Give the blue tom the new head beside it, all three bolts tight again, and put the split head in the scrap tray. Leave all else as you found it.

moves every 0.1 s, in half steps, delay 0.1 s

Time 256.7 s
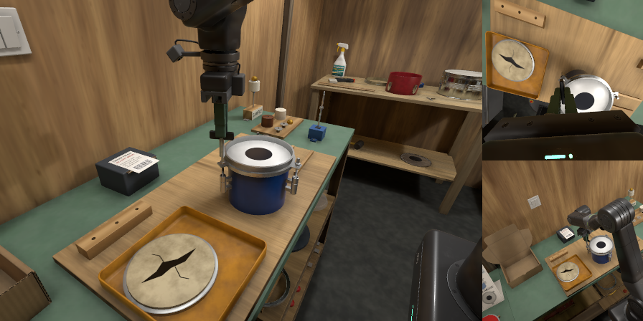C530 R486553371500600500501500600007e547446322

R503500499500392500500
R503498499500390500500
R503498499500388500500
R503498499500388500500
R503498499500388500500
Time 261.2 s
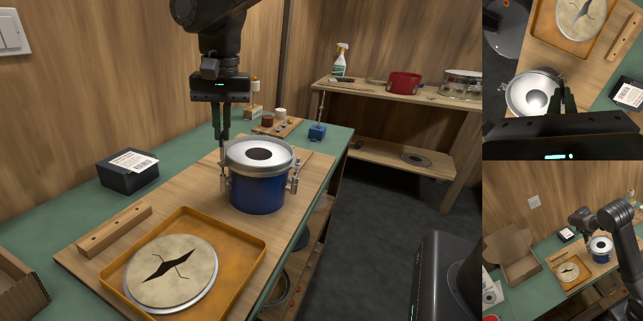C530 R486556371500600500403500526007e546446323

R501498498500616500500
R501498498501616503500
R501498498501616503500
R500498500499616502500
R500496500499608502500
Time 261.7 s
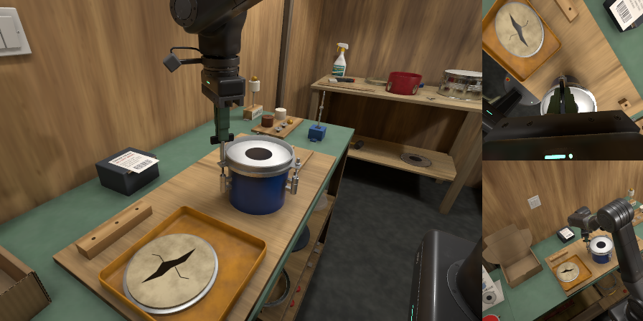C530 R486556371500600500481500598007e546446323

R501490498500566500500
R501486498500516500500
R501488498499464502500
R503494499499424502500
R503496499500402500500
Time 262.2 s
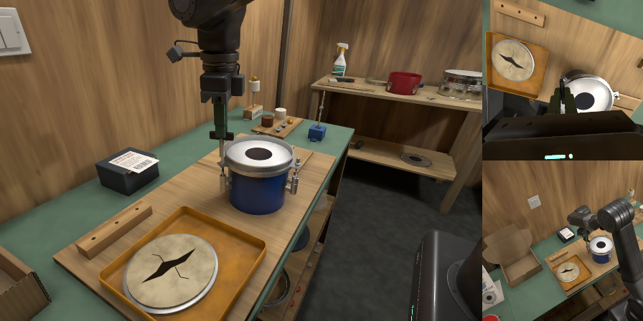C530 R485554371500600500500500600007e548446322

R503498499500392500500
R503498499500390500500
R503498499500388500500
R503498499500388500500
R503500499500388500500
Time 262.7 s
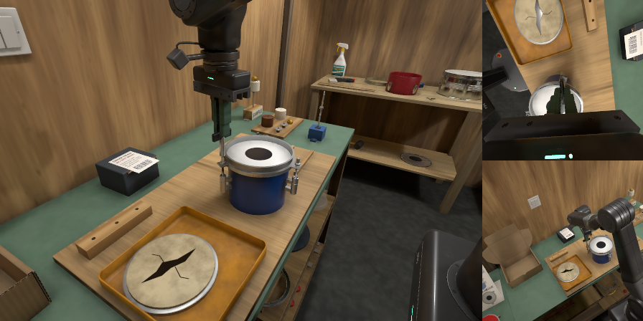C530 R486553371500600500420500560007e548446322

R503500499500388500500
R503498499500388500500
R502498501500386500500
R502498501500386500500
R503498499500388500500
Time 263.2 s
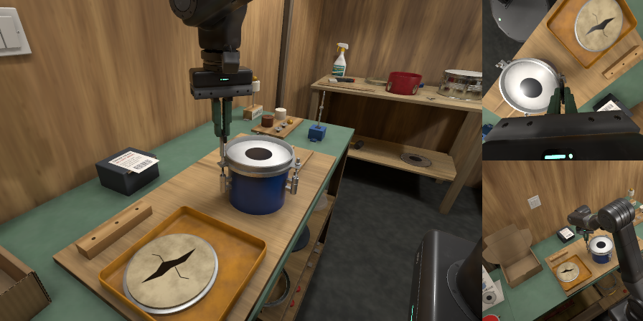C530 R486553371500600500410500457007e548446322

R503498499500388500500
R501498498500388500500
R500500500500388500500
R502500501500386500500
R503498499500386500500
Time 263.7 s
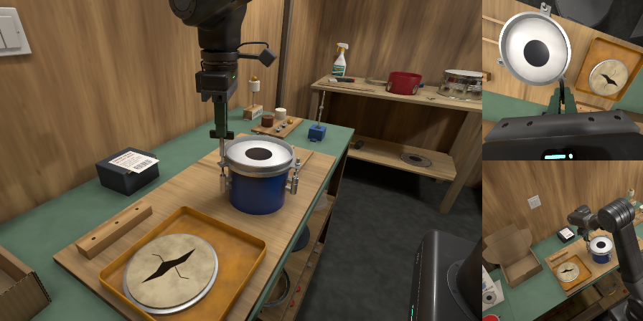C530 R486553371500600500496500400007e547446322

R503498499500388500500
R503498499500388500500
R502498501500388500500
R500498500499392502500
R501502498499412502500
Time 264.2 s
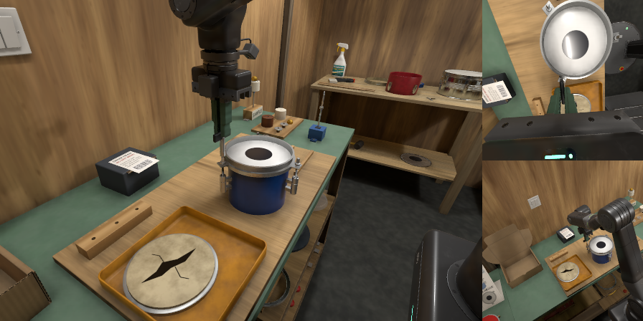C530 R486553371500600500591500459007e547446322

R503504499502438501500
R503508499502466501500
R501508498
R501506498
hold
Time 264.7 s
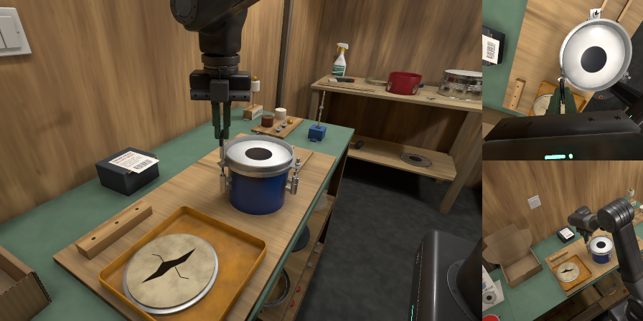C530 R486555371500600500600500498007e547446323

hold
R502498501
hold
hold
R501498498500548500500
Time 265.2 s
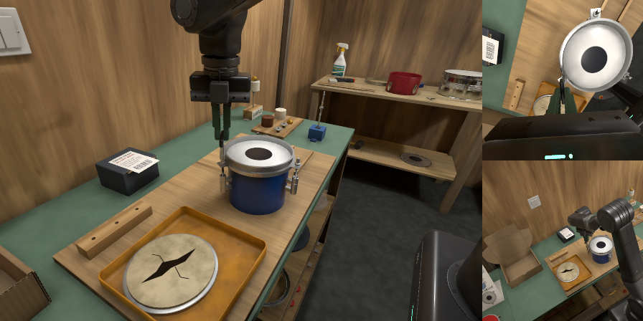C530 R486556371500600500600500497007e547446323

R503498499500598500500
R503498499500614500500
R503498499499616502500
R501498498500616500500
R501498498500616500500
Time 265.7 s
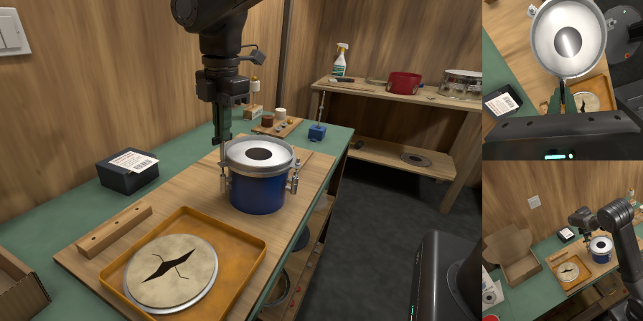C530 R486556371500600500548500413007e547446323

R501498498500616500500
R503498499499614502500
R501498498499614502500
R501498498500616500500
R501498498500616500500
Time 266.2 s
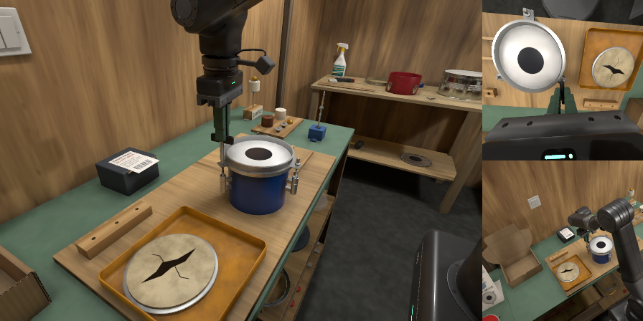C530 R486556371500600500443500418007e547446323

R501498498499616502500
R501498498499616502500
R501498498499616502500
R501498498500616500500
R501498498500616500500
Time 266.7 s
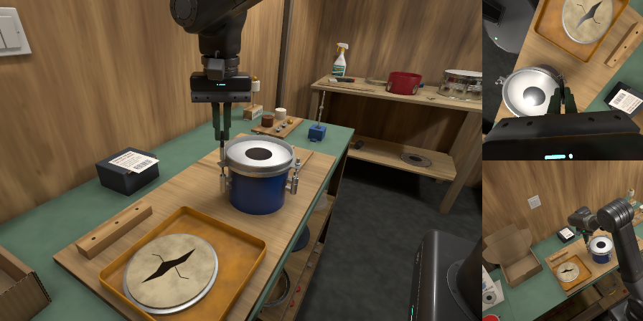C530 R486556371500600500401500515007e546446323

R501498498499616502500
R501498498499616502500
R501498498499616502500
R501498498500616500500
R500498500500616500500
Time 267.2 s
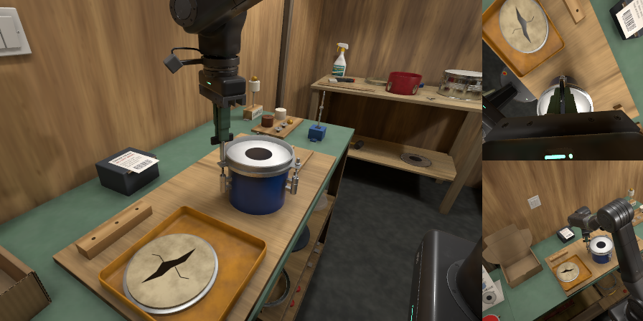C530 R486556371500600500460500591007e547446323

R500498500499606502500
R501492498499566502500
R501486498502516501500
R501486498502464501500
R503492499499426502500
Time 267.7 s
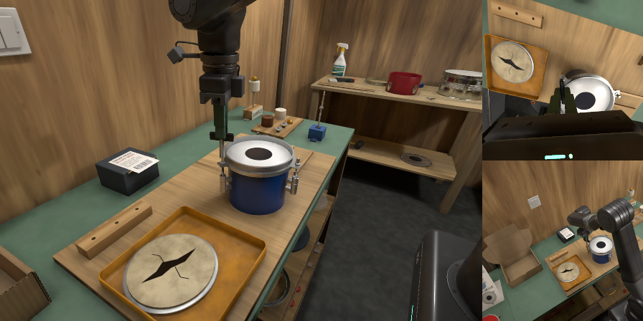C530 R485554371500600500508500600007e547446322

R503498499500404500500
R503498499500392500500
R503498499500388500500
R503498499500388500500
R503500499500388500500
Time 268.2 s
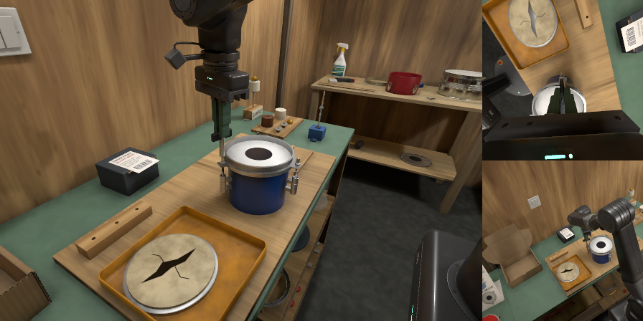C530 R486554371500600500427500568007e548446322

R503500499500388500500
R503498499500388500500
R503498499500386500500
R503498499500386500500
R502498501500388500500
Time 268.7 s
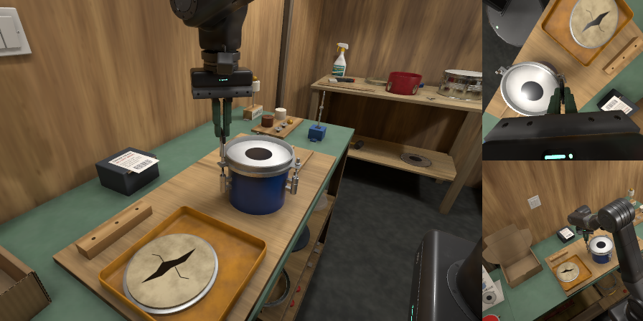C530 R486554371500600500410500457007e548446322

R502498501500388500500
R503498499500388500500
R503498499500388500500
R501498498502386501500
R500500500502386501500
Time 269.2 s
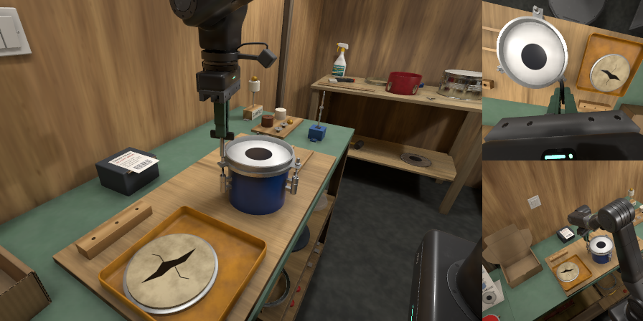C530 R486554371500600500496500400007e548446322

R503500499500388500500
R502498501500388500500
R502498501500388500500
R503498499500388500500
R501498498500392500500
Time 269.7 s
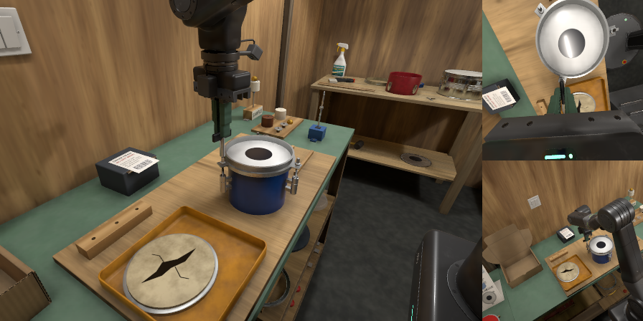C530 R486554371500600500580500441007e547446322

R501500498500412500500
R503504499500438500500
R503508499499466502500
R503510499
R502506501
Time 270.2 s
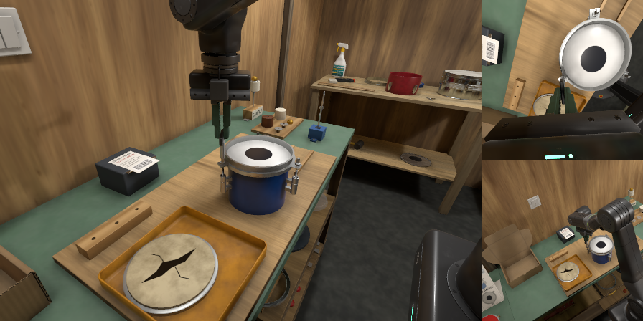C530 R486555371500600500600500498007e547446323

hold
R501498498
hold
hold
hold
R503498499500548500500
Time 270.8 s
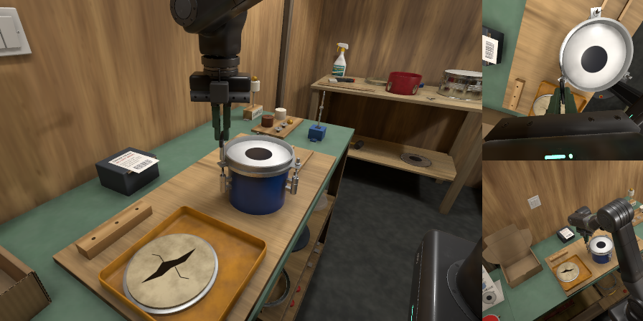C530 R486556371500600500600500497007e547446323

R503498499500598500500
R503498499500614500500
R501498498500614500500
R501498498500616500500
R501498498500616500500
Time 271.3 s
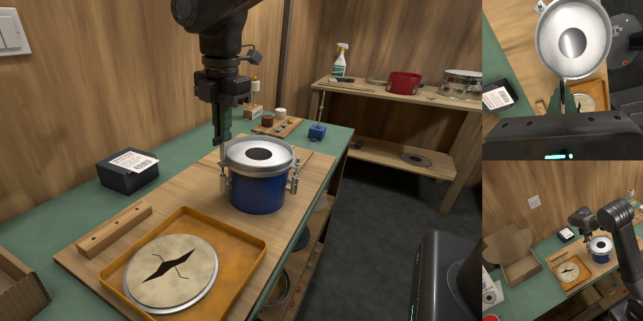C530 R486556371500600500558500419007e547446323

R501498498500616500500
R501498498500616500500
R501498498500616500500
R503498499499616502500
R503498499499616502500
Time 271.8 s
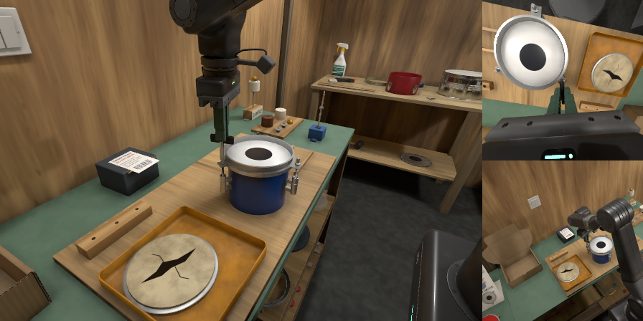C530 R486556371501600500463501407007e546446323

R501498498500616500500
R501498498500614500500
R501498498499614502500
R501498498499616502500
R501498498500616500500
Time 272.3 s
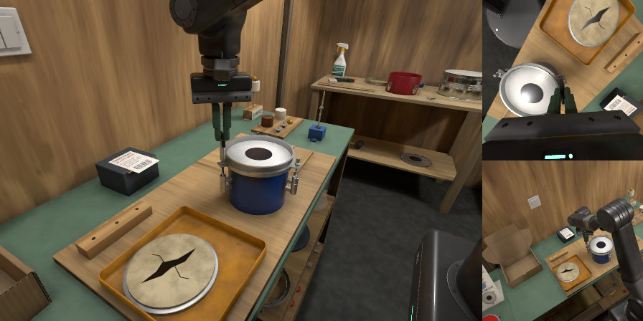C530 R486556371500600500400500492007e547446323

R501498498500616500500
R501498498499616502500
R501498498499616502500
R501498498500616500500
R501498498500616500500
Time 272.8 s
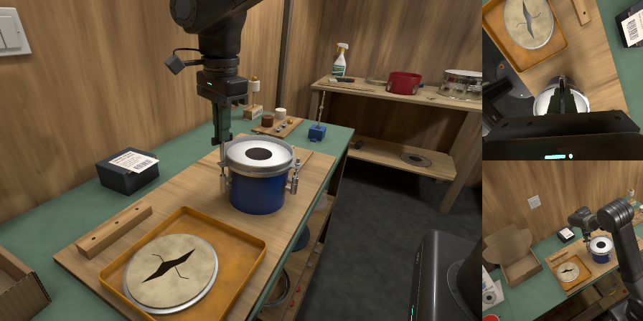C530 R486556371500600500459500591007e546446323

R501498498500608500500
R501492498499566502500
R501486498499516502500
R501486498499464502500
R503492499500426500500
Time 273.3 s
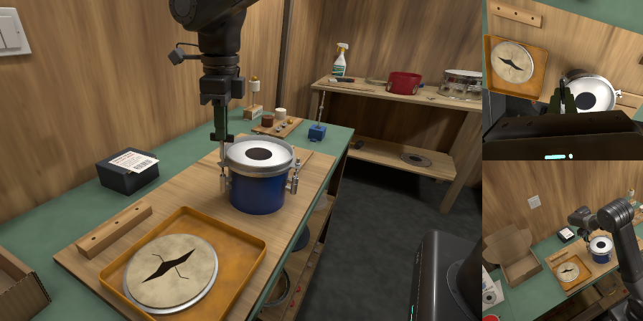C530 R485554371500600500515500599007e547446322

R502498501500404500500
R503500499500392500500
R503498499500388500500
R503498499500388500500
R503498499500388500500
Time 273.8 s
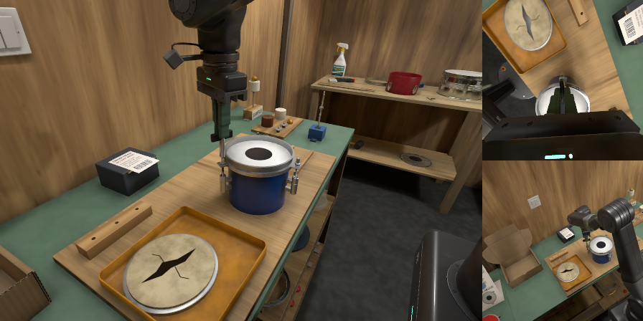C530 R486554371500600500434500576007e547446322

R503500499500388500500
R503498499500388500500
R503498499500386500500
R503498499500386500500
R503498499500388500500
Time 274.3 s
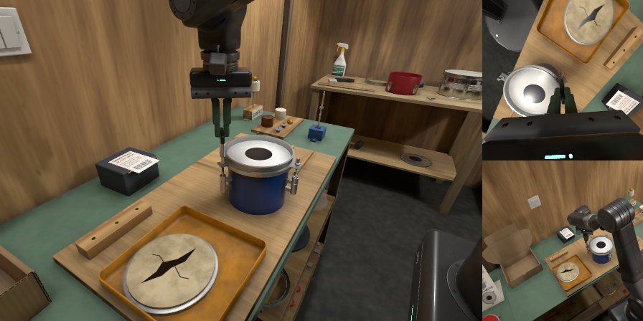C530 R486554371500600500406500467007e547446322

R502498501500388500500
R500498500500388500500
R501500498500388500500
R503500499500386500500
R503498499500386500500
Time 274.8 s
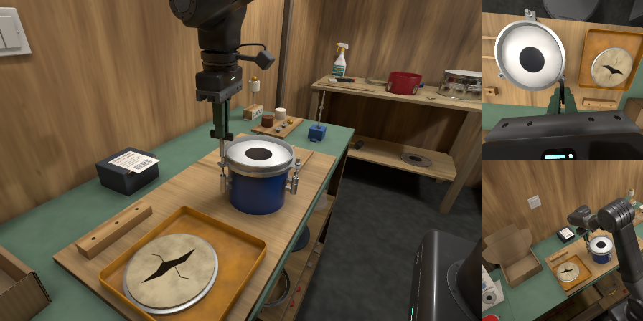C530 R486554371500600500485500401007e547446322

R502498501500388500500
R502498501500388500500
R502498501500388500500
R501498498500388500500
R501500498500390500500
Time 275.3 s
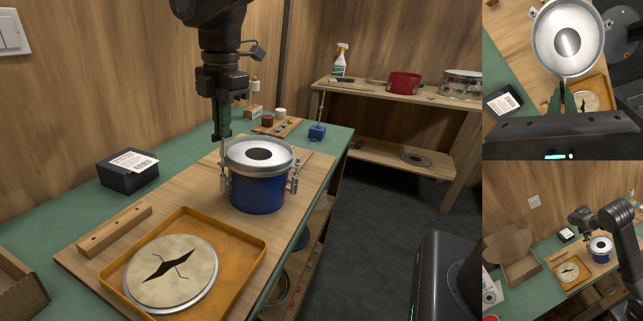C530 R486554371500600500580500441007e547446322

R503500499500412500500
R503502499500438500500
R503508499499468502500
R503510499499490502500
R502506501
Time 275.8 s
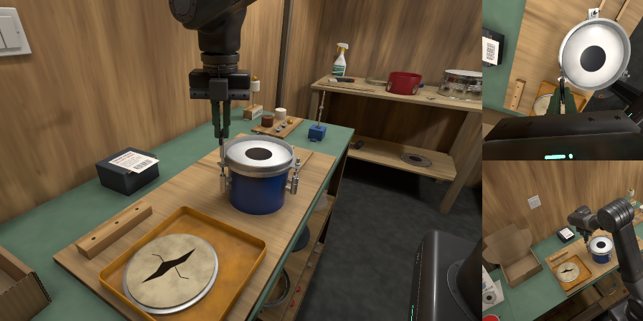C530 R486555371500600500600500497007e547446323

hold
hold
hold
R501498498500548500500
R501498498500598500500
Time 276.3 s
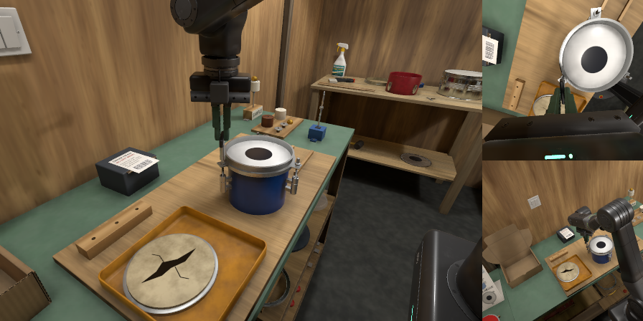C530 R486556371500600500598500482007e546446323

R501498498502614501500
R503498499502616501500
R503498499500616500500
R503498499500616500500
R501498498500616500500
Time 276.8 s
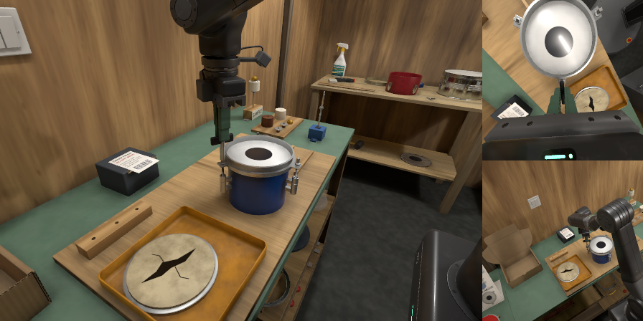C530 R486556371500600500528500404007e547446323

R501498498500614500500
R501498498499614502500
R503498499499616502500
R501498498499616502500
R501498498500616500500
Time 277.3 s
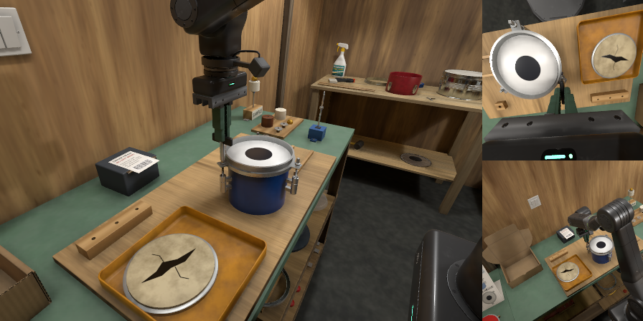C530 R486556371500600500434500424007e547446323

R501498498500616500500
R501498498499616502500
R501498498499616502500
R501498498500616500500
R501498498500616500500
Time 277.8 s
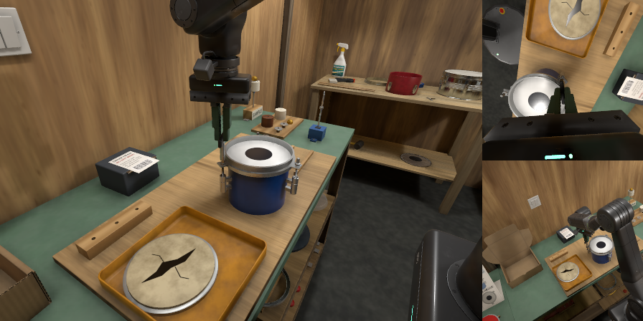C530 R486556371500600500407500536007e546446323

R501498498499616502500
R501498498499616502500
R501498498500616500500
R501498498500616500500
R501498498502606501500
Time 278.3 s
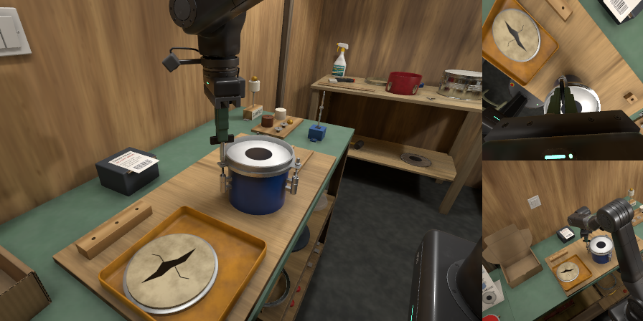C530 R486556371501600500481500598007e546446323

R501492498499566502500
R501486498499516502500
R501488498500464500500
R503492499500426500500
R502496501500408500500
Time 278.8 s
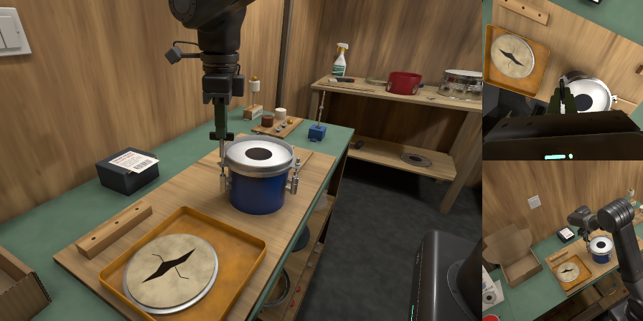C530 R485554371500600500492500600007e547446322

R503498499500400500500
R503500499500398500500
R503500499500398500500
R503498499500398500500
R503498499500398500500
